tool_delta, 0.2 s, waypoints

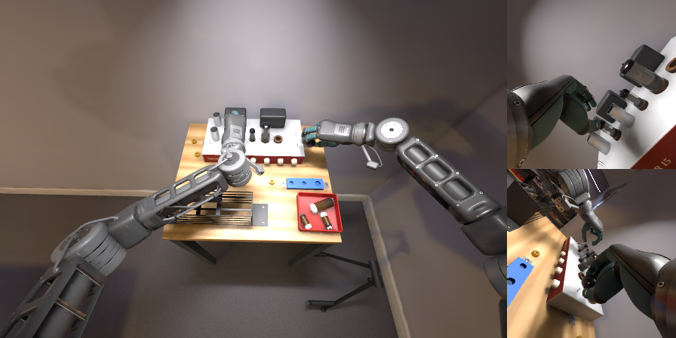R 191 529 422, -35 85 40, -89 -44 14, 24, tips 16 27 124, 24 66 125, 6 66 125, -10 43 56. L -72 511 464, -32 70 63, -22 60 -77, 27, tips 14 -26 124, 23 -68 125, 7 -68 125, -10 -40 66. Head 1 59. Camera 648, 0 86 51, 100 0 0

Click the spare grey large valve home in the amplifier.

R477579500505543567485t503530488i497483494m500485494r500500500 L524502493497503495499t500500500i500500500m500501500r500500500 E499500
